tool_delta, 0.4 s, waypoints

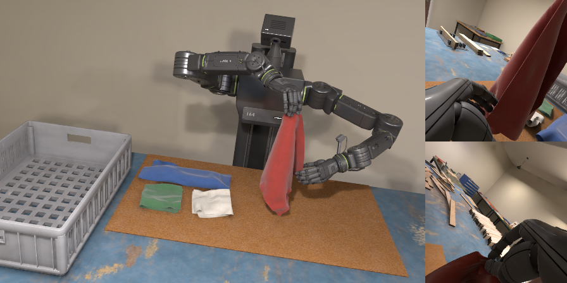R 300 450 1261, 29 88 -37, 55 -47 -69, 0, tips 15 38 102, 17 51 104, 2 38 105, -11 40 102, -24 41 91. L 371 664 1290, -82 42 38, 42 0 91, 57, tips 13 -5 104, 18 -74 105, 3 -74 105, -11 -75 102, -23 -73 92. Base. Camera 807, 4 41 91, 99 -10 0

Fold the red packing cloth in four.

R500500500t500512494i500492497m502494497r500500500 L497499510500500500501t500500500i500499500m500499500r500500500l499497499
